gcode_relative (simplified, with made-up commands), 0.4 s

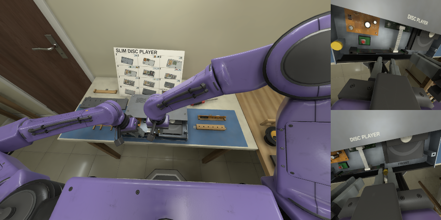R 352 44 68, 0 0 -100, -3 -100 0, 14. L 335 144 59, 0 -37 -93, -3 -93 37, 23. Base. Head 2 55. Camera 120 4 590, 57 2 -82, 4 -100 0

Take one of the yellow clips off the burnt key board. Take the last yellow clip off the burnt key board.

T1 G91 G1 X10.5 Y-98.5 Z7.6 A0.0 B0.0 C0.0 S0.4
T2 G91 G1 X0.0 Y0.0 Z0.0 A0.0 B0.0 C0.0 S24.0
